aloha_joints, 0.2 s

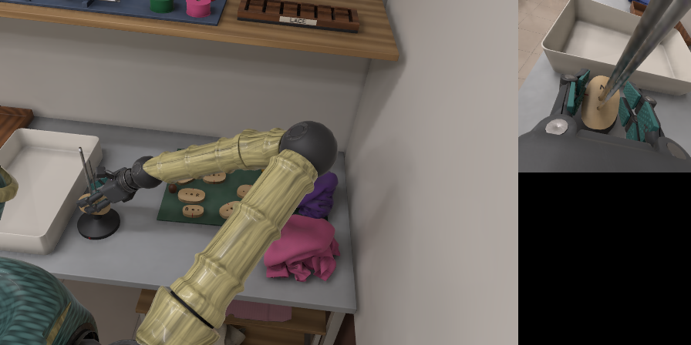R joints 118 29 51 120 -27 -10 -57, 616 123 114, 2 79 -62, 100 -3 0, 59. Torso joints 562. Base. Camera -204 -416 1058, 74 6 -67, 15 -99 8
[2.055, 0.515, 0.886, 2.086, -0.474, -0.174, -1.003, 0.53, 0.562, 0.000, 0.000, 0.000]

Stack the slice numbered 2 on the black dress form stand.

[2.052, 0.513, 0.887, 2.083, -0.471, -0.180, -1.000, 0.63, 0.562, 0.000, 0.000, 0.000]
